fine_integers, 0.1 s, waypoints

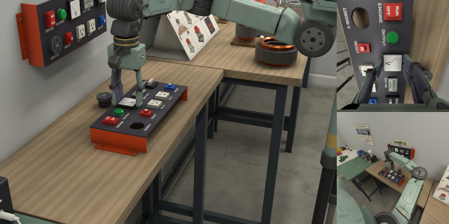R 594 426 67, 0 0 -100, 98 17 0, 48. Camera -55 1325 578, 45 -77 -45, -86 -51 0
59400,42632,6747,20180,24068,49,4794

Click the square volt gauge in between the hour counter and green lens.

59405,42631,6227,20177,24060,32,3603
